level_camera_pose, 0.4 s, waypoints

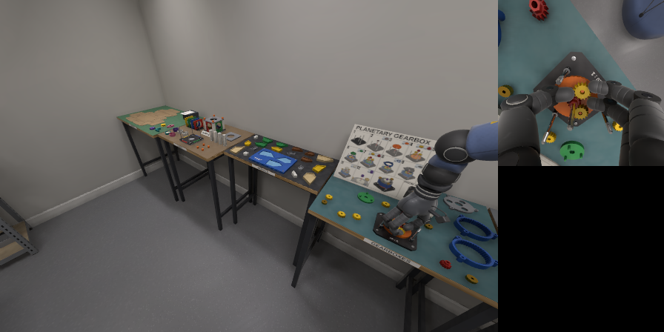R 569 578 423, 0 100 -2, -100 0 -10, 20, tips 0 -22 158, 15 20 160, -15 21 160. Base. Camera 614, 0 56 83, 100 1 0
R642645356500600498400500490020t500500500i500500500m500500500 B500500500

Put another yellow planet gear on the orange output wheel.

R642645356500600498400500490018t500501500i500499500m500499500
